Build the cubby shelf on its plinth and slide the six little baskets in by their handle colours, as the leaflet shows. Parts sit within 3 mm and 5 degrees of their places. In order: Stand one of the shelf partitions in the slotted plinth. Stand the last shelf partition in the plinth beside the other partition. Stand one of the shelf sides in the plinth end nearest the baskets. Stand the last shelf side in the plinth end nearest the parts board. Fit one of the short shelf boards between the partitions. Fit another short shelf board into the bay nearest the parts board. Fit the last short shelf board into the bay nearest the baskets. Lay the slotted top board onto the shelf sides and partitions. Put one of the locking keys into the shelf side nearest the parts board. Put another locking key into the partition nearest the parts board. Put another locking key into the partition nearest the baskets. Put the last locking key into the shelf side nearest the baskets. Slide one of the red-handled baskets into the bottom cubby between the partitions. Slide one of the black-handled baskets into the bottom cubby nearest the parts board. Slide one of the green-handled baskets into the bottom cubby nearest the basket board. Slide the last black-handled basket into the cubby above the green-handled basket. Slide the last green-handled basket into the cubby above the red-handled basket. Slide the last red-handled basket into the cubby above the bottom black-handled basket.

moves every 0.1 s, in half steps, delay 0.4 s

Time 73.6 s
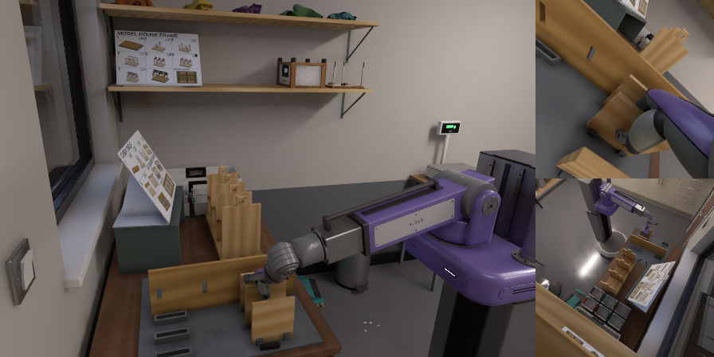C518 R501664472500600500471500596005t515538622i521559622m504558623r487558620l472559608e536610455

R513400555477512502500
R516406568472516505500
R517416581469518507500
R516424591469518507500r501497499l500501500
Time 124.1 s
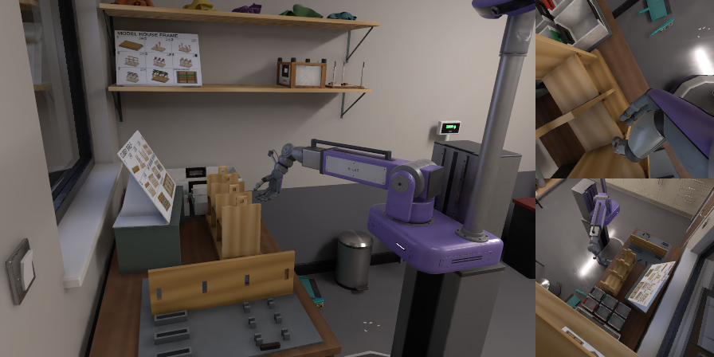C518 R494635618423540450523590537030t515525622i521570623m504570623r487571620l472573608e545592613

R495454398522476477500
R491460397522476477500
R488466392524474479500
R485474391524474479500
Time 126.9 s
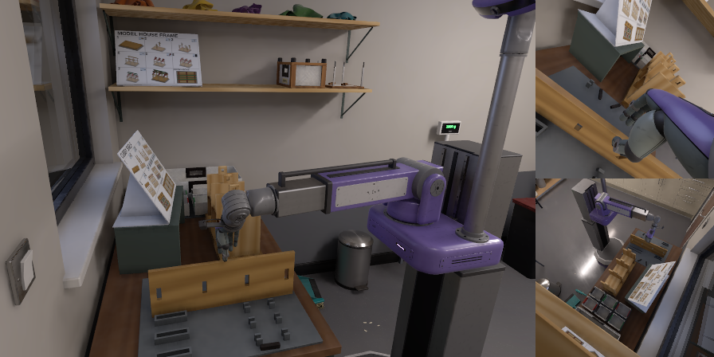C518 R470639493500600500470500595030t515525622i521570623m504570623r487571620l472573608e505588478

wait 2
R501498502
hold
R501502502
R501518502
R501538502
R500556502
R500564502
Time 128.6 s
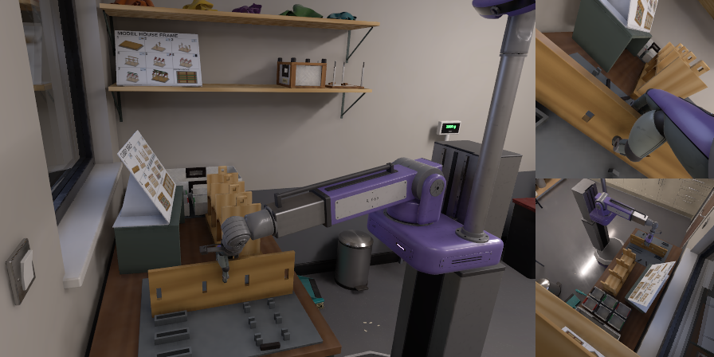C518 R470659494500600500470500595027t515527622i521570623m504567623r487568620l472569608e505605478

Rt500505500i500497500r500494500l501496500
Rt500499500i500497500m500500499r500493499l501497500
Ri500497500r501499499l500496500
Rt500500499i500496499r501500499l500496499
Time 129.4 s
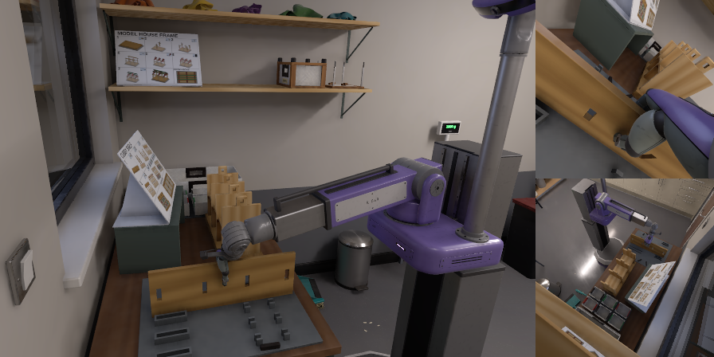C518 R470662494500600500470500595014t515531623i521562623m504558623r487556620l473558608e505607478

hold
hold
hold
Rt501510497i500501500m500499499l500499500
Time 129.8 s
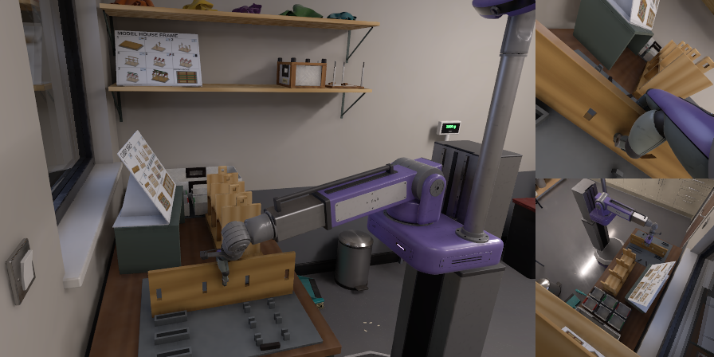C518 R470662494500600500470500595012t515532622i521559622m504559623r488557620l472557608e505607478

Rt502518493i500496499m501496498r500498499
Rt503525490i500492498m501494498r500497499
R501488502t503521491m501492497r501494498
R501466502l500499500
R500444506500502502500t502521491i499492498m500491496r501493497l501497500
R503424513495504503500t501520491i499490497r500495498
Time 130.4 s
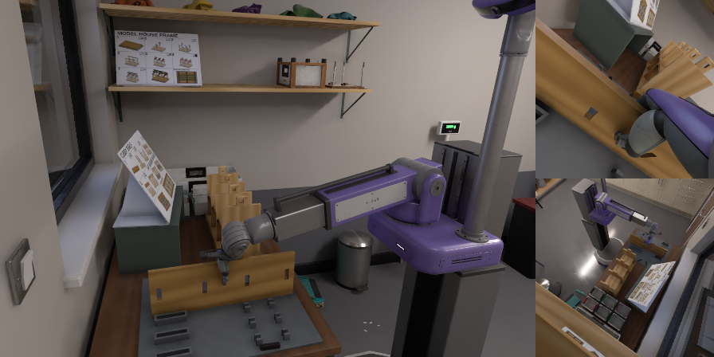C518 R470662494500600500470500595009t515536621i521560622m504559622r487559620l472559608e505607478

R505418530486508505500
R507422553478514507500
R506426572471518509500t500520491i500488497r500499500
R509432579466520510500
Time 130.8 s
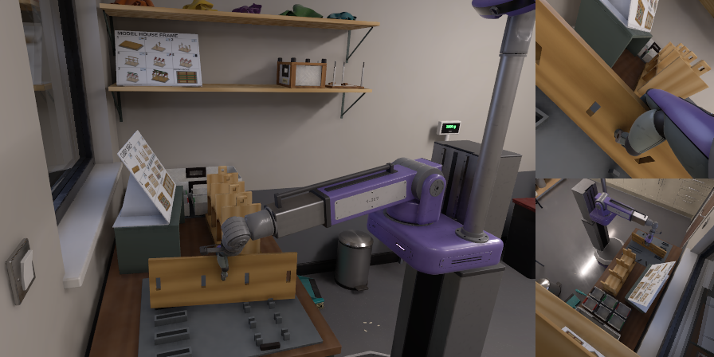C518 R470657494500600500470500595007t517538621i521561622m504558623r488556619l472558608e505603478

R509436579466520512500
R509438579468520512500t499520491r500498499
R508436581468520512500
R508436581468520512500
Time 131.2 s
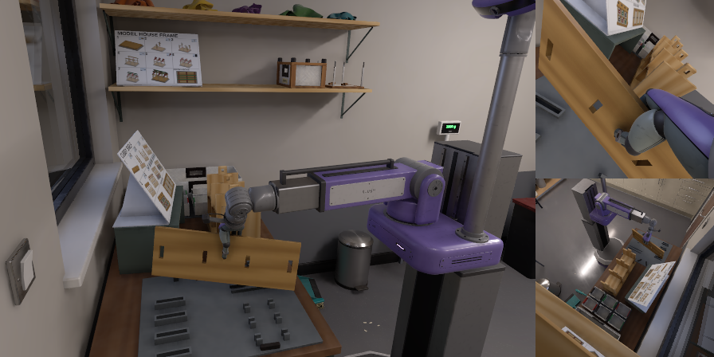C518 R471642503495599486478513597006t517538621i520561622m504558622r488555619l473556607e507588491

R508436581468522512500
R508438581468522512500
R508442583468520512500
R508448583469520515500
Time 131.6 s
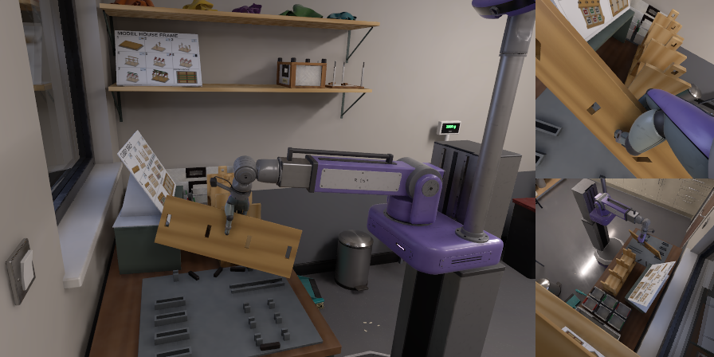C518 R472629518484592464490534593006t516537622i521559622m504558622r487556619l473556607e511577513

R505452584469522515500
R505458584469522515500
R503464585470522513500
R504470588469522515500t499521490i500490497
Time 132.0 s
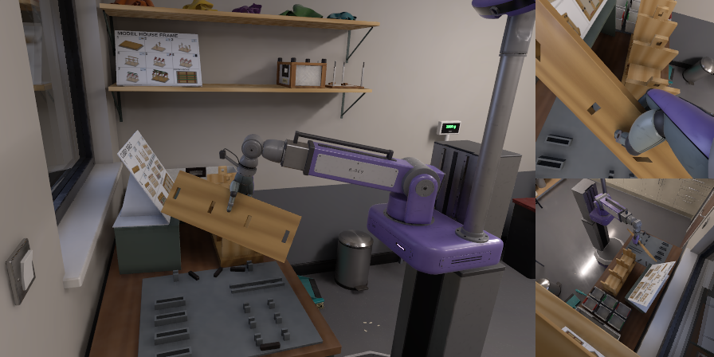C518 R472617533470580448499555584006t516537622i521559622m504558622r487556619l473556607e516567534

R502474587469522515500
R503480585471522515500
R503484585471522515500
R504488588471524515500
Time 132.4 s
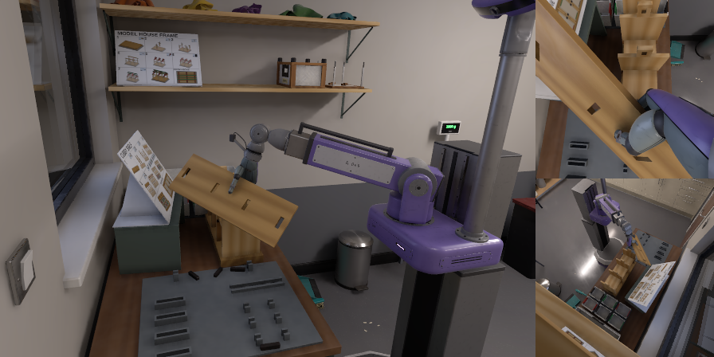C518 R472609550454563438505572569007t516537622i521559622m504558622r487556619l473556607e521563554

R504490588471524515500
R505496586471524515500
R503500585471524515500
R501504583473524516500
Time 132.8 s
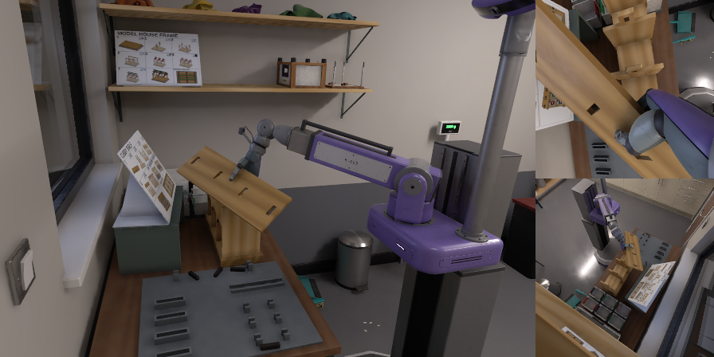C518 R471604568438544435506586551007t515537622i521559622m504558622r487556619l473556607e526564573

R502508581473524518500
R501512579473524518500
R499516578471524517500
R497522576471524515500
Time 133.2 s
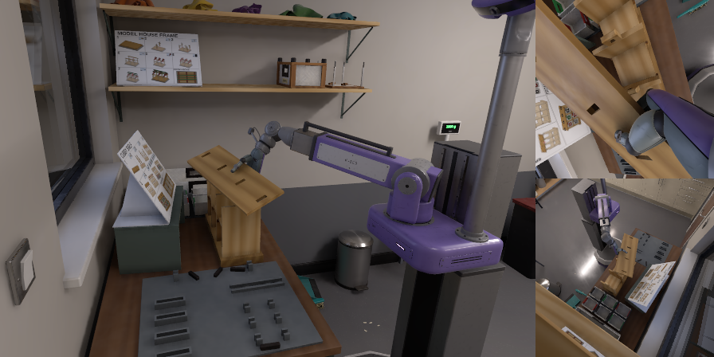C518 R471603586424523440504595532007t515537622i521559622m504558622r487557619l473556607e531569590

R495528567476522514500
R496530548482518512500
R498524531487512509500
R501512513
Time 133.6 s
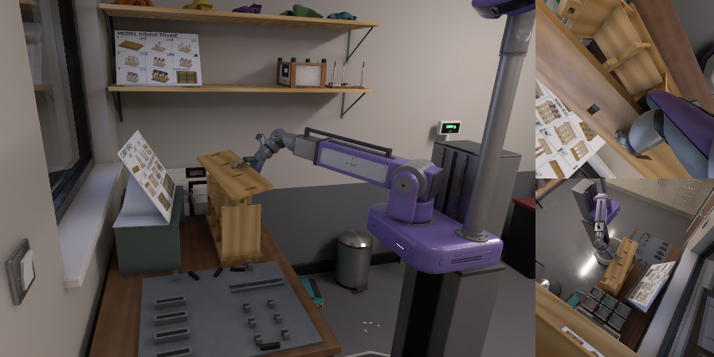C518 R470605603413502451496599512007t515537622i521559622m504558623r487557619l473556607e535578604

R501500502
hold
hold
hold
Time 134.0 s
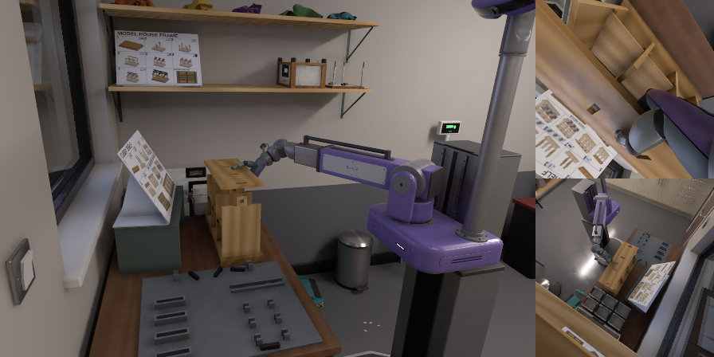C518 R468611614408489463488599499007t515537622i521559622m504558623r487557619l473556607e537588612

hold
R501494494
hold
R501496494
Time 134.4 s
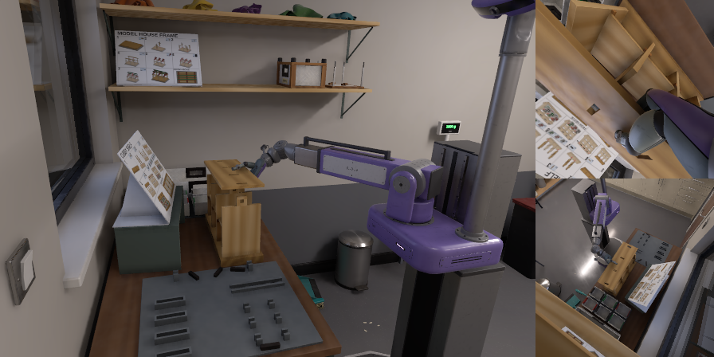C518 R468612615408488463488599499007t515537622i521559622m504558622r487557619l473556607e537589612

hold
hold
hold
R502504499502500500500
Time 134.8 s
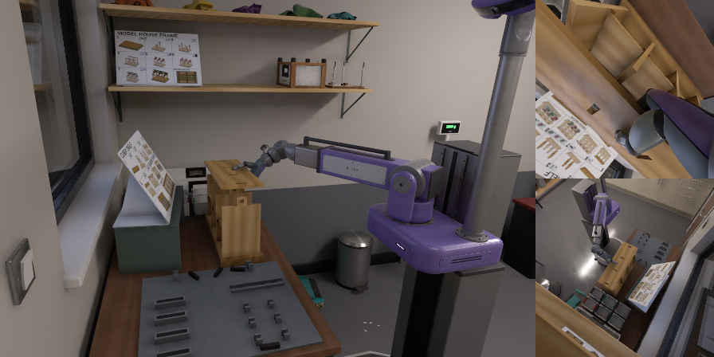C518 R468611614408488463488599499007t515537622i521559622m504558622r487557619l473556607e537589612

R502514499506500501500
R502520499508502502500
R504518501508502502500
R504508501t499520491i499489497m501491496r501497499
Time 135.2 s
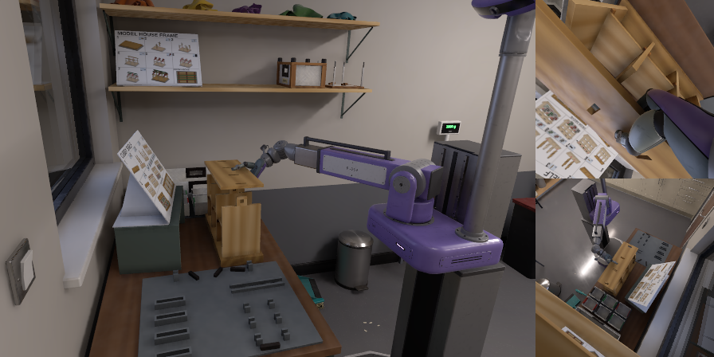C518 R468611614408488463488599499007t515537622i521559622m504558622r487557619l473556607e537589612

R502500499502500500500
hold
hold
hold
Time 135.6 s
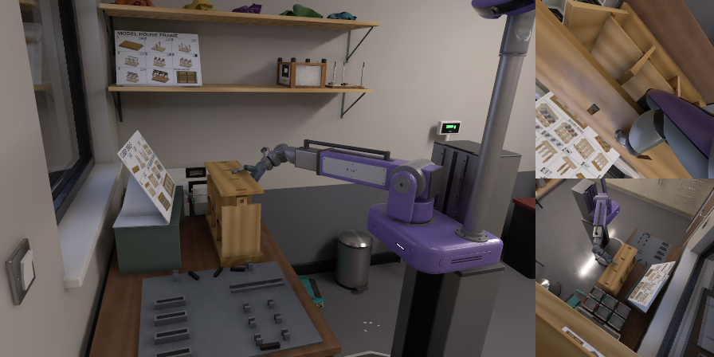C518 R469616614408489463487599504007t515537622i521559622m504558622r487557619l473556607e538592610

hold
R502500500
R502502500
R500506498
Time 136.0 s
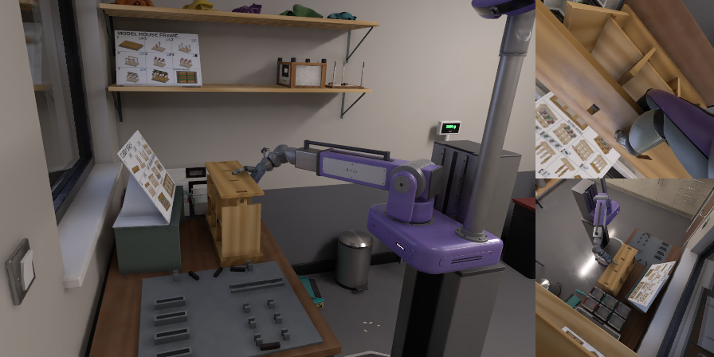C518 R469616614408490463487599505007t515537622i521559622m504558622r488557619l473556607e538593610

R500508498
R500508498
R502508499
R502508499
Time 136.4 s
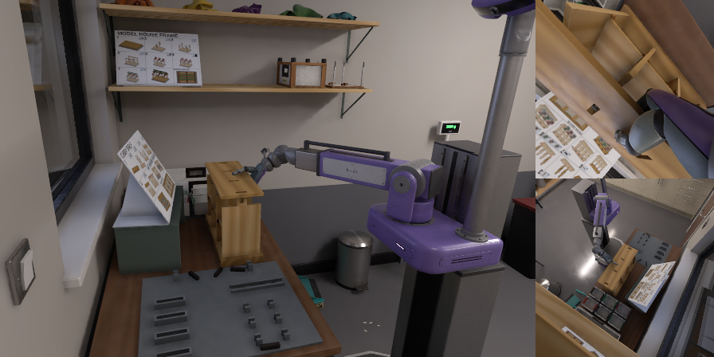C518 R469617615408490463487599505007t515537622i521559622m504558622r488557619l473556607e538593610

R502508499
R500508498
R500508498
R500508498
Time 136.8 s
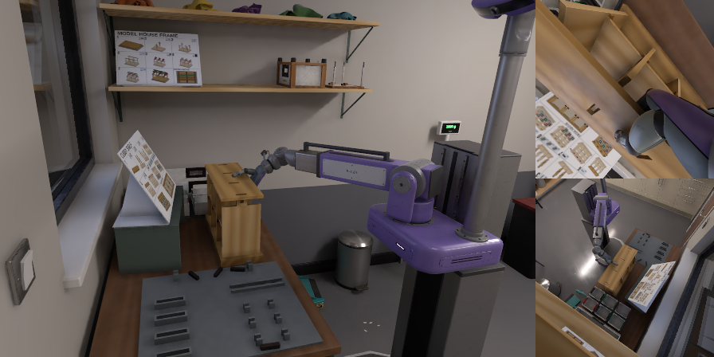C518 R469619615408490463487599504007t515537622i521559622m504558622r488557619l473556607e538595610

R502508499
R502508499
R502508499
R500508498
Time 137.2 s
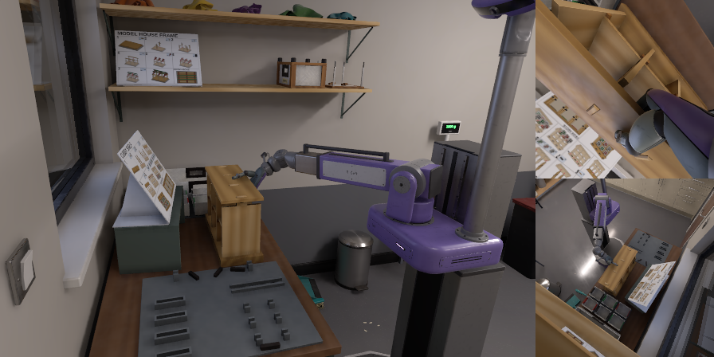C518 R469622615408490463487599504007t515537622i521559622m504558622r488557619l473556607e538597610

R500508498
R500508498
R502508499
R502504499
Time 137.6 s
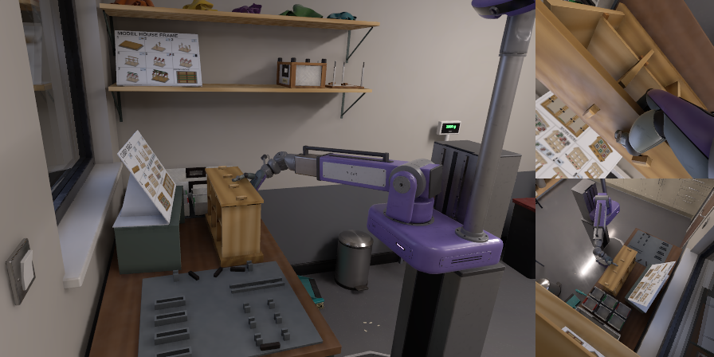C518 R469624615408490463487599504007t515537622i521559622m504558622r488557619l473556607e538599610

hold
hold
Rt499513495i500494498m500494498r500499500
Rt500502500i500499500m500499500r500499500
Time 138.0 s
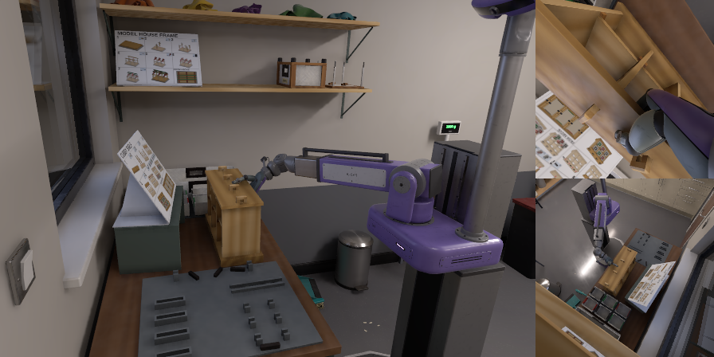C518 R469627614408490463487599505007t515537622i521559622m504558622r488557619l473556607e538601610

Rt500499500i500501500m500501500r500501500l500501500
hold
Rt500499499i500501500m500501499r500501500l500502500
Rr500501500l500502500
Rt500496500i500504501m500504500r500504500l500503500
Rt500493500i500509500m500508500r500507499l500509500
R500500500t500491500i500510500m500509500r500511500l500509500
Ri500505500m500506500l500509500
Rr500505500l499507500
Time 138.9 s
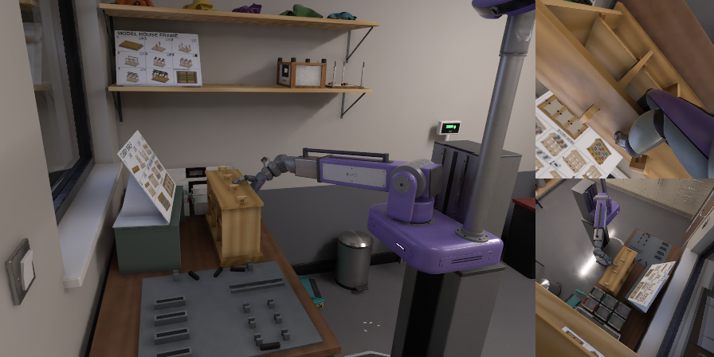C518 R469627614408489463487599504012t515535622i521562623m504561622r487559620l473558608e538601610

hold
hold
hold
R500500500
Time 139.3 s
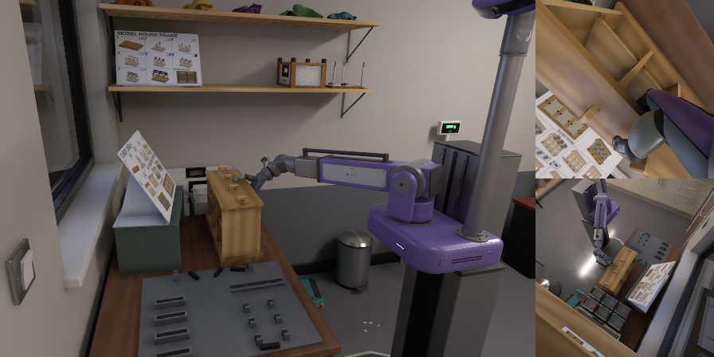C518 R469627615408489463487599504029t515526622i521571624m504570622r487570620l474569608e538602611

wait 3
R521498505
R545498511
R564498516
R572498518
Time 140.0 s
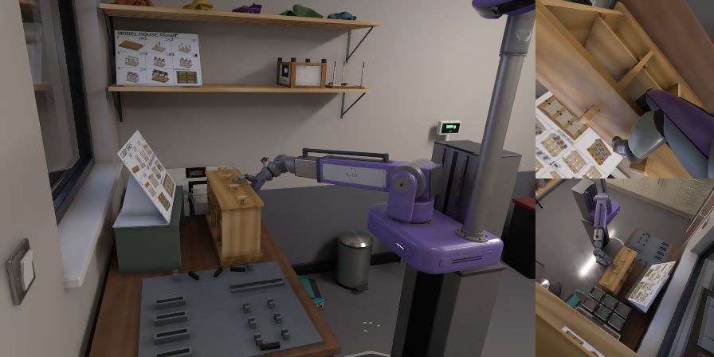C518 R469627615408489463487599504030t515525622i521570623m504570623r487570619l473572608e538602611

R576498519
R574498519
R562498516
R546498514
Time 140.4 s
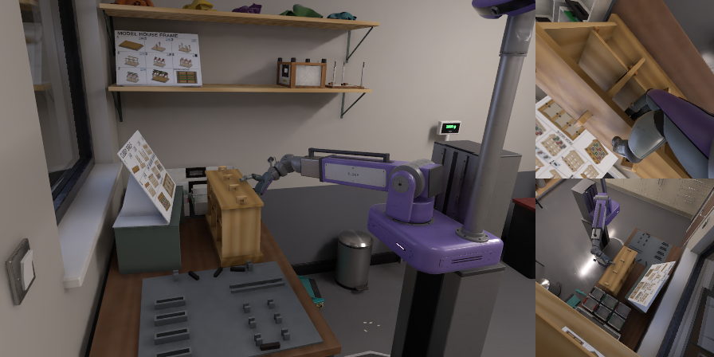C518 R478627617408489463487599504030t515525622i521570623m504570623r487570619l473572608e544602612

R525500506
hold
hold
hold
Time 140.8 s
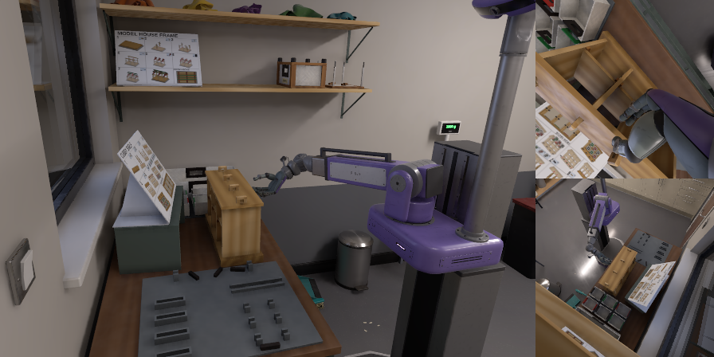C518 R492627621408489463487599504030t515525622i521570623m504570623r487570619l473572608e557601615

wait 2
Rt500496501i500505500m500497499r500499500
Rt499486503i498516500m500485492r501489496l501496500
Rt500477502i496526497m501473479r501477486l504480495
Rt500471499i495526495m502476473r503468470l507467481
Rt501478498i497518496m502483475r503473464l508467467
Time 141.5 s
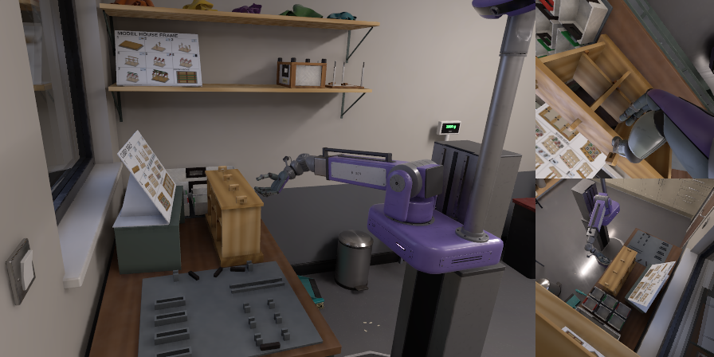C518 R494627622408489463487599504030t515525622i521570623m504570623r487570619l473572608e560602615

Rt500487498r502486478l505481470
Rm500495492r501496492
Rm500498496r500499497
R501496496500500498500t500501500i500498501r500499495l501500497
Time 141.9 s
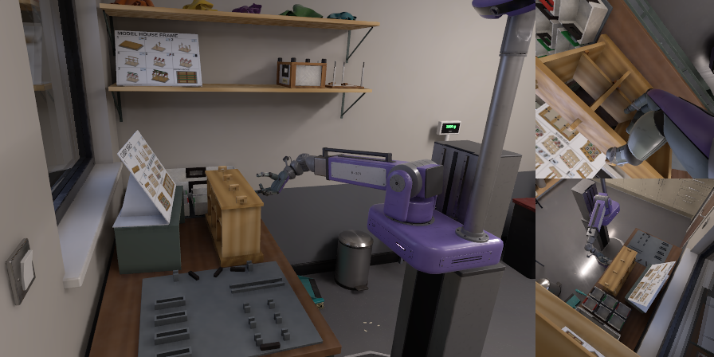C518 R494627622408489463487599504052t515503624i517595621m505545604r489547605l477552602e560602615

R501488482504496491500t500505500i499495502
R501478463507492481500t500509500i499492502
R504468445509490471500t500510500i499491503
R504462437511488466500t500511500i500490502
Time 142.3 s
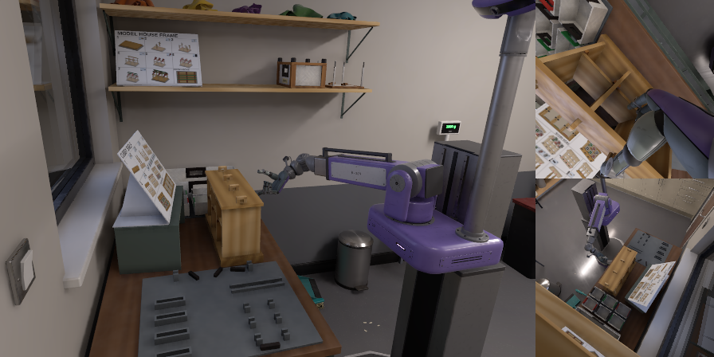C518 R494627622408489463487599504065t515490622i516603619m506536588r491533582l481533573e560602615

R501460430513488464500t500511500i500492502
R498460427513488464500t500511500i500492502
R495462422513488464500t500509500i500492501
R494462418513488464500t500506500i500490501
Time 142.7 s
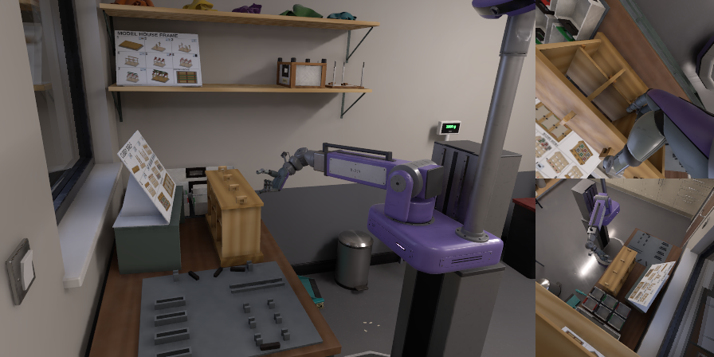C518 R495624616409502459499600508053t515498622i515596621m506536587r491532579l481533571e557593610

R492464411515488465500t500505500i500489500
R490464402516490463500t500504500i500490500
R485470397517490465500t500505500i500493500
R478476391519492466500t500506500i500494500
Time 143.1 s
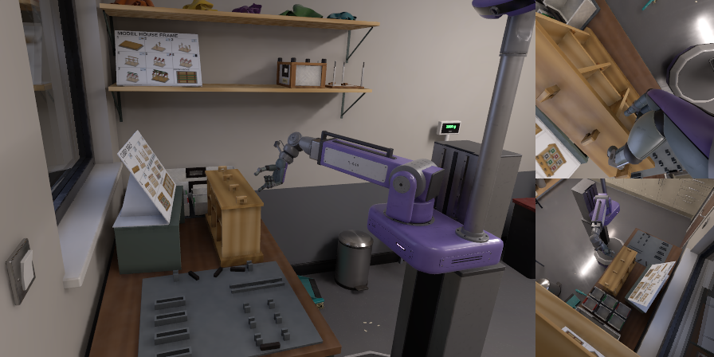C518 R495617601416529454523595519034t515511622i515585623m506536587r491532579l481533571e550578598

R469486387521492466500t500507500i500495500
R461496385522494469500t500507500
R454508389524494471500t500501499i500495499r500499499l501500500
R448522396525496473500t501508497i501488498m500499497r500499496l501499498
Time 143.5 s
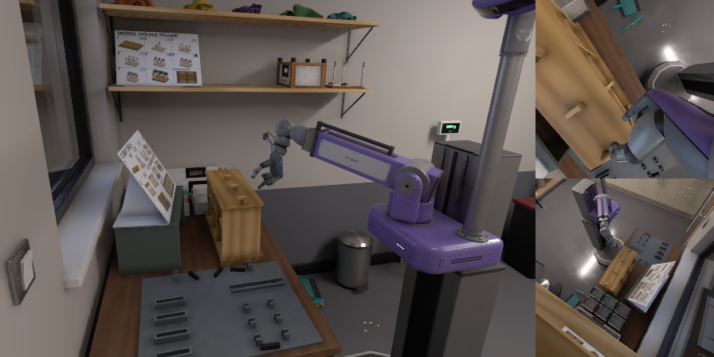C518 R494611581430555453544584532022t515517622i515573623m506536587r491532579l481533571e539565580

R441538407525498475500t500503500i500501500m500499500r500500499l501500500
R434552417526498478500t500506499i500497500m500500499r500500499
R431566433526498478500t501512497i502491498m500499497r500499496l501500498
R429576447526498480500t500499501i500504501m500501501r500499500l500500501
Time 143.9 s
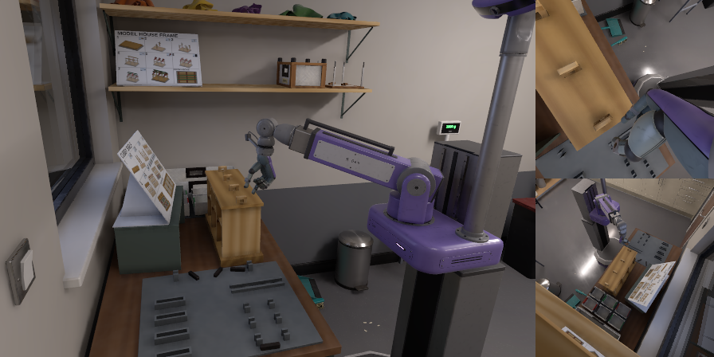C518 R487611559447576462560565547012t515524622i515567623m506536587r491532579l482533571e523561555

R430582459525498482500i499508501r500500501
R430586466525498484500
R429588470526498486500m500500501
R431588472526498488500
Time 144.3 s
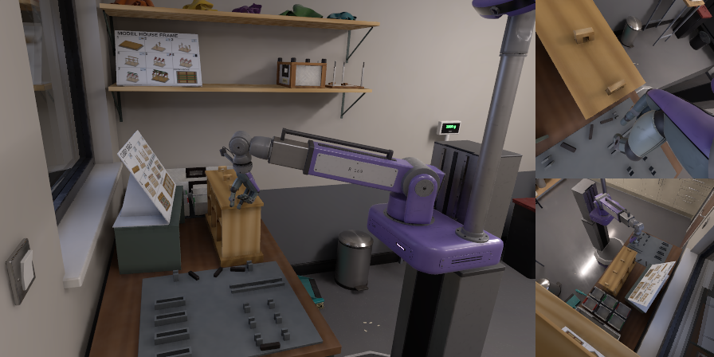C518 R475622542462590478569544558001t516532620i516560622m506536585r491531577l482532569e502568532

R433590472525496490500
R437592473525496492500
R440596474522498493500
R450596479520498495500
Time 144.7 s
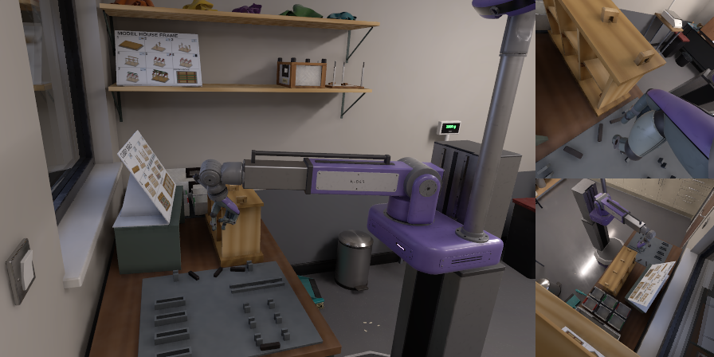C518 R460640534474596495572523566009t515528622i515568623m506537587r491531578l482532570e481586517

R468584488513498497500
R485564492507498498500
R496534499
R500512500
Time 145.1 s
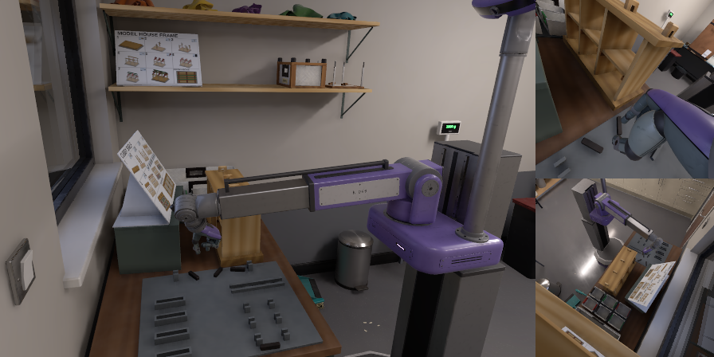C518 R447659529480597512572506570009t515528622i515568623m506536587r491531578l482532570e465606504

hold
hold
hold
hold
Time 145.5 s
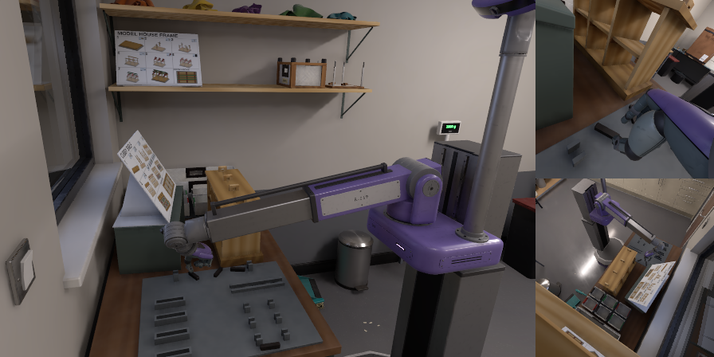C518 R442673527482597519571499571009t515527622i515568623m506536587r491531578l482532570e459621499

R501496502
R503496505
hold
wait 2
R502518500
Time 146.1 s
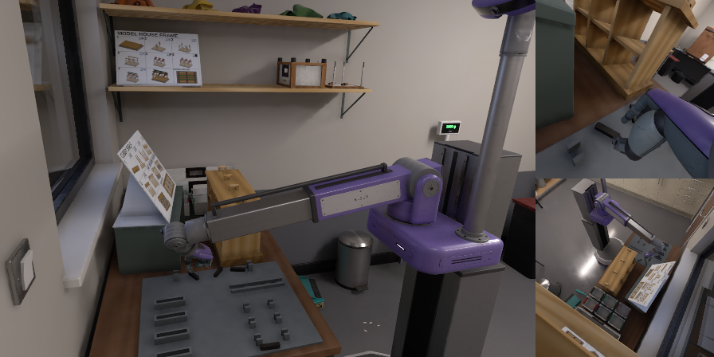C518 R442673527482597518571500571009t515527622i515568623m506536587r491531578l482532570e459621500

R502536500t500503500i500497500
R501542502t500507499i501494499
R501534502500500502500
R502520500t499505500
Rt500503500i500501500
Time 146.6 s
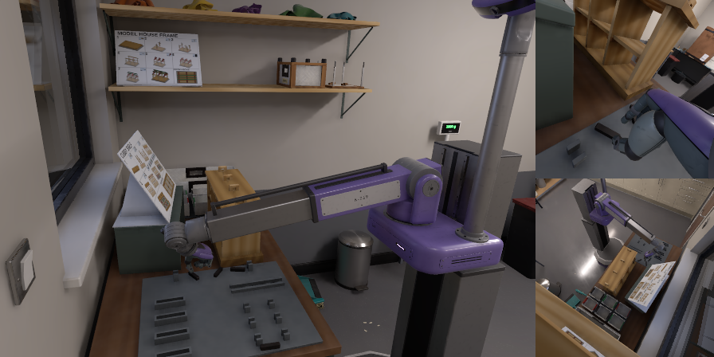C518 R443675527482597518571500571009t515527622i515568623m506536587r491531578l482532570e459622500

Rt500503500i499503500
Rt500504500i499503501
Rt500504500i499503501
Rt500504500i500501500
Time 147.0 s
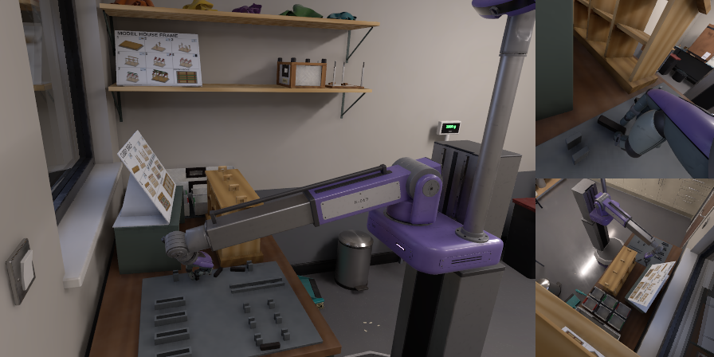C518 R442682527481597518571500571000t515534622i516562622m506536587r491531578l482532570e459628500

Rt500504500i501497500
R501498502t500504500
Rt500504500i500499500
Rt500504498r500500499
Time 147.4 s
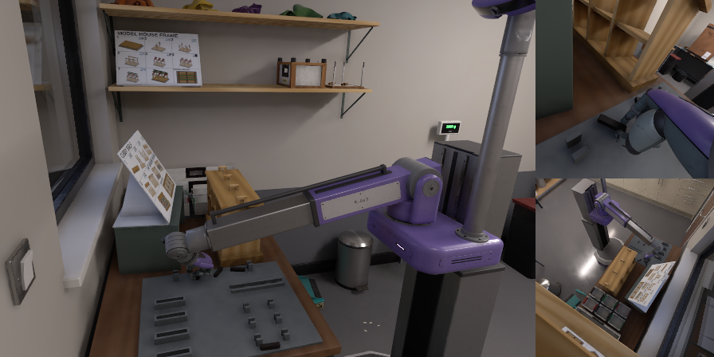C518 R442682527481597518571500571000t515538622i515565623m506536587r491531578l482532570e459628500

Rt501509496i500494499m500498496r500499496l501500498
Rt502515493i502488497l502499496
Ri502487497m500498496r500499496
Rt501513495m500498496r500499496l502500496
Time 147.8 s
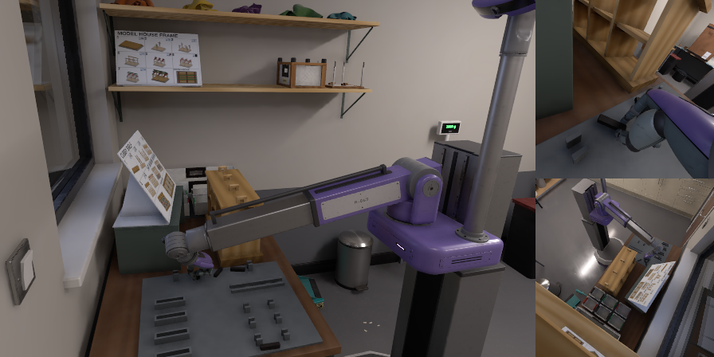C518 R442682527481597518571500571000t515539623i516564623m506537587r491531578l482532570e459628500

Rt500508498i501493499m500498496r500499496l502500496
R502484500t500507498i501495499m500498496r500499496l501499496
R501460502500498500500m501498496r500499496l501499497
R500438506499488498500i500495499m501498496r500499496l500500498
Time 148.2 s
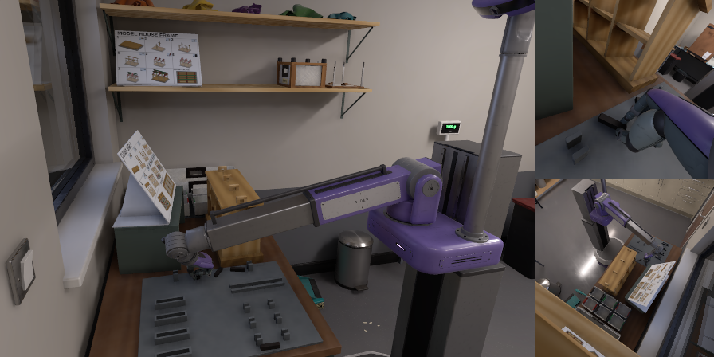C518 R442682527481597518571500571000t516541621i516563622m506536585r491530575l483531567e459628500

R498424514495476497500m500499496r500499496
R497422520493466494500
R496426522491462494500m500499496r500500497
R496434522493460494500t500509497i501494499m500499496
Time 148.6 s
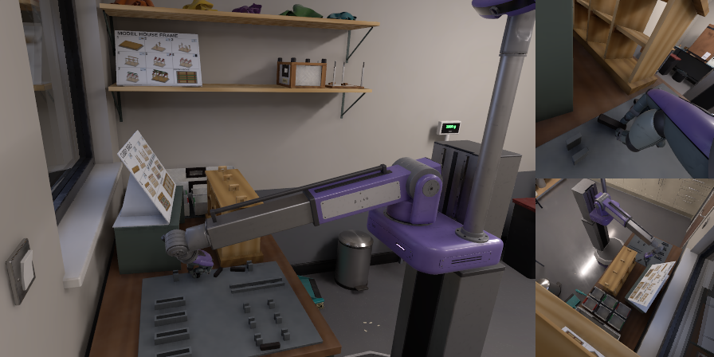C518 R442679527481597518571500571000t516540622i516563622m506535582r492529571l484530562e459625500

R499438520493460496500t500508497i501495499m501499496
R500440523493460496500m501499496
R502440525493460496500
R504438526493460496500r500501498
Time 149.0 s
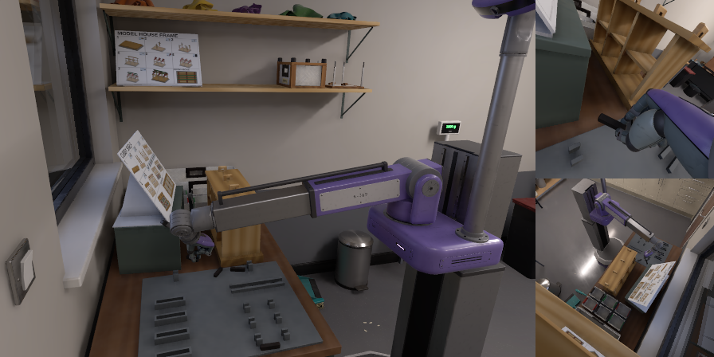C518 R442664530482598510554501584000t516540622i516563622m506534579r492528569l483531560e463611504

R506440524495462497500
R508440525495462497500
R510442527494460499500
R513442528494460499500
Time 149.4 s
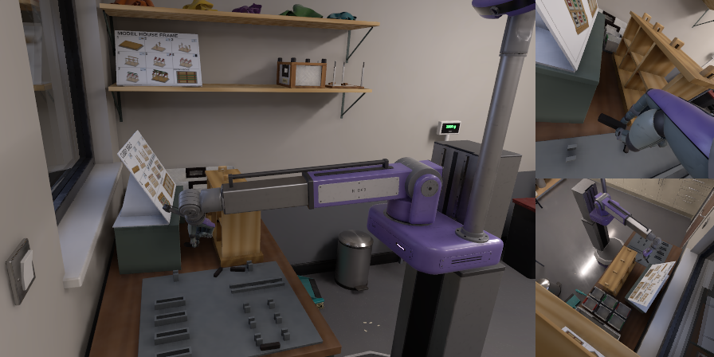C518 R441652535484599500528505596000t516541622i516564623m507534576r492529568l483531560e470599510

R515442529494460499500
R515444529494460499500
R517446531494460499500
R519448532496460499500
